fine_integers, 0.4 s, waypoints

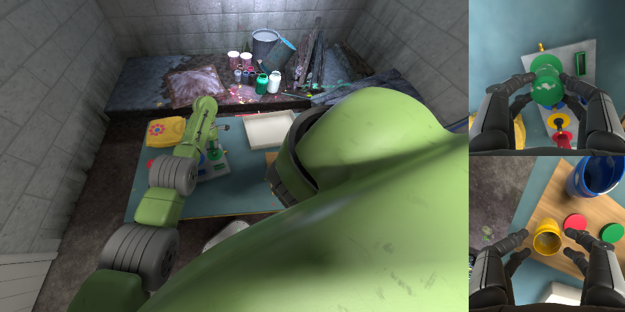R 52 -711 93, 0 0 -100, 3 100 0, 57, tips 19 -37 147, 18 36 147, -18 36 146, -18 -37 147. L 511 -226 122, -1 1 -100, -85 53 1, 34, tips 19 25 146, 18 -25 146, -18 -26 146, -18 27 146. Base. Head -37 60. Camera 85 -44 800, 39 -29 -87, -60 -80 0
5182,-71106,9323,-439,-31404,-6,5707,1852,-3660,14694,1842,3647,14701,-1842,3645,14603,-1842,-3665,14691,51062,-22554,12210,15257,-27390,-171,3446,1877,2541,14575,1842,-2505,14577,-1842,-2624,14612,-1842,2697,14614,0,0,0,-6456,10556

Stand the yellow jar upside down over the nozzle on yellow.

5169,-71141,7159,-435,-31407,20,5717,1847,-3659,14698,1842,3640,14707,-1842,3738,14606,-1842,-3656,14697,51044,-22600,9847,15250,-27415,-129,1948,1851,1457,14271,1942,-905,14077,-1742,-826,14023,-1742,703,14014,-5,-5,1,-6453,10555
